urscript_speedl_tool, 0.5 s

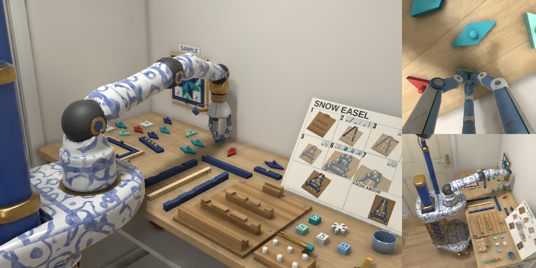R 66 671 1627, 0 100 1, 31 -1 95, 8, tips 0 -12 146, 10 6 147, -11 6 147. Base. Camera 696, 0 37 93, 100 0 0

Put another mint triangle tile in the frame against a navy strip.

speedl(in_tool([0.002, 0.000, -0.031, 0.00, 0.00, 0.00]), a=5)
rq_move(255)
set_thumb([0.000, 0.000, 0.000])
set_index([0.000, 0.000, 0.000])
set_middle([0.000, 0.000, 0.000])
set_base([0.000, 0.000, 0.000])
